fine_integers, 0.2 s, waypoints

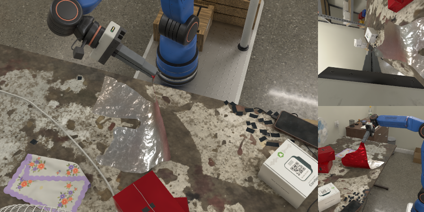R 869 6 1018, 3 88 -47, -2 -47 -88, 1. Camera 1545 244 1914, -53 -17 -83, -30 95 0
86943,617,101828,-20560,372,-220,147

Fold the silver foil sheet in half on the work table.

87353,-4522,101202,-20158,1366,-784,0
